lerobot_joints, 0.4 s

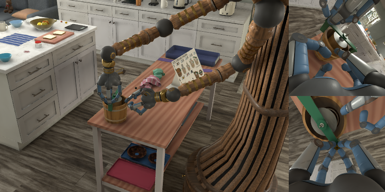R joints 8 58 -74 58 55 -85 -44, 779 17 827, 0 0 -100, -2 100 0, 15, tips 0 -17 177, 18 0 178, 0 18 175, -17 0 178. L joints 77 -42 -57 92 52 -28 82, 683 -43 787, 92 -25 -31, 30 -8 95, 15, tips 0 0 179, 34 0 132, 0 -34 132, -34 0 132. Torso joints 416. Base. Camera 615 1502 1714, -2 -87 -50, -100 1 2
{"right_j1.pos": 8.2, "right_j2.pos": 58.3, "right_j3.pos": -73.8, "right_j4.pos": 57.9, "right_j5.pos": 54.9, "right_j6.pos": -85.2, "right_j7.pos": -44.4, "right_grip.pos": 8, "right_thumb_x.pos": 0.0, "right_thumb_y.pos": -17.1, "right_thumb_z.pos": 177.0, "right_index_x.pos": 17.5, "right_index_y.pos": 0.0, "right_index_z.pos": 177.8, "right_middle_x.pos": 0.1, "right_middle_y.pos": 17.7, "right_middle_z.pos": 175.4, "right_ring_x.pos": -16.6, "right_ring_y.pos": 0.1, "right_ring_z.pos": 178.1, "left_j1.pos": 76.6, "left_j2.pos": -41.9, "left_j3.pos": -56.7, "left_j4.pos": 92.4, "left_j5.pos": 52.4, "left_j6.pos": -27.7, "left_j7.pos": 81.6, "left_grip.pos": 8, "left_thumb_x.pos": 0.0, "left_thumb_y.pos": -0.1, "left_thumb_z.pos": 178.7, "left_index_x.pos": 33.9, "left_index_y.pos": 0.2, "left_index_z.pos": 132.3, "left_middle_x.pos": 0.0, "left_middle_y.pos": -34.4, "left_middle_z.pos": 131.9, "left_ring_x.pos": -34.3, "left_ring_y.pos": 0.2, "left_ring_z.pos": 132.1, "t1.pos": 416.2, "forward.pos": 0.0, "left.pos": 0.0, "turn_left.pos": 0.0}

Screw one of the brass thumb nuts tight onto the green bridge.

{"right_j1.pos": 6.8, "right_j2.pos": 55.7, "right_j3.pos": -67.7, "right_j4.pos": 57.8, "right_j5.pos": 49.5, "right_j6.pos": -88.0, "right_j7.pos": -0.6, "right_grip.pos": 0, "right_thumb_x.pos": 0.0, "right_thumb_y.pos": -10.1, "right_thumb_z.pos": 173.1, "right_index_x.pos": 3.8, "right_index_y.pos": 0.5, "right_index_z.pos": 170.1, "right_middle_x.pos": 0.2, "right_middle_y.pos": 9.3, "right_middle_z.pos": 170.5, "right_ring_x.pos": -2.0, "right_ring_y.pos": -0.6, "right_ring_z.pos": 170.1, "left_j1.pos": 76.6, "left_j2.pos": -42.0, "left_j3.pos": -56.7, "left_j4.pos": 92.5, "left_j5.pos": 52.2, "left_j6.pos": -27.8, "left_j7.pos": 81.7, "left_grip.pos": 0, "left_thumb_x.pos": 0.0, "left_thumb_y.pos": -4.9, "left_thumb_z.pos": 175.5, "left_index_x.pos": 33.6, "left_index_y.pos": 0.3, "left_index_z.pos": 132.9, "left_middle_x.pos": 0.1, "left_middle_y.pos": -34.5, "left_middle_z.pos": 131.8, "left_ring_x.pos": -34.4, "left_ring_y.pos": 0.2, "left_ring_z.pos": 132.0, "t1.pos": 415.2, "forward.pos": 0.1, "left.pos": 0.2, "turn_left.pos": 0.0}
